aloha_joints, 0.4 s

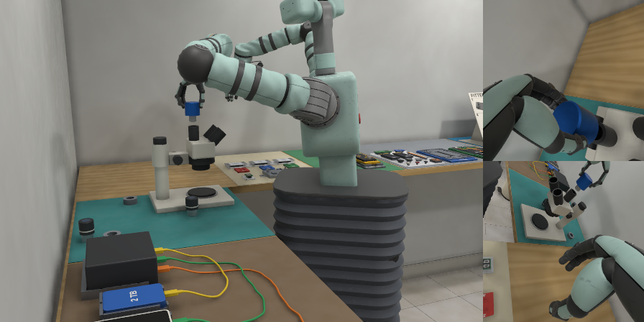R joints -4 141 -6 99 -159 -75 -67, 397 -359 303, 0 0 -100, 31 95 0, 49, tips 1 11 102, 18 73 106, 3 73 105. L joints 104 52 -63 117 113 -114 120, 443 48 318, 0 0 -100, -100 9 0, 41, tips 12 -10 104, 18 -63 105, 3 -64 105. Torso joints 269. Base. Camera -15 1408 464, 21 -95 -23, -98 -21 -1
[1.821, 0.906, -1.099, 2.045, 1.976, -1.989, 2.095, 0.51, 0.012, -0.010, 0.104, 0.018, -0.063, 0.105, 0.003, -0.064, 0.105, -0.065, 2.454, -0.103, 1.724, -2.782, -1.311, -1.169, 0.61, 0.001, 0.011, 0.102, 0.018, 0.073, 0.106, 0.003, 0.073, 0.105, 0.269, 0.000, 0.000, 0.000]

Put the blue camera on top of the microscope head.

[1.802, 0.907, -1.103, 2.063, 1.957, -1.975, 2.102, 0.33, 0.014, -0.032, 0.101, 0.017, -0.049, 0.102, 0.004, -0.055, 0.103, -0.067, 2.454, -0.102, 1.723, -2.782, -1.311, -1.169, 0.60, 0.001, 0.012, 0.102, 0.018, 0.073, 0.106, 0.003, 0.073, 0.106, 0.269, 0.000, 0.000, 0.000]
